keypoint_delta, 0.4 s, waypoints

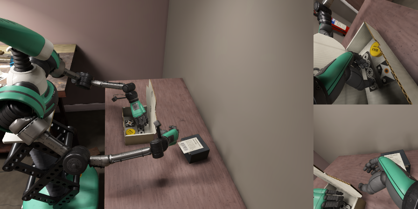R 95 805 802, -24 49 84, 96 0 28, 42, tips 15 18 125, 21 75 126, 4 76 125, -13 76 121, -27 78 109. L -46 915 956, 28 96 7, -28 1 96, 40, tips 15 -19 124, 20 -73 125, 4 -75 125, -13 -76 122, -28 -78 110. Base. Camera 1805, 4 63 78, 100 -6 0

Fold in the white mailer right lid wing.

R496500498496502498505502501t500500500i500499499m500499500r500500500l500501500 L503516499491500512495504500t500500500i503489501m500500500r500500500l500500500 B500500500
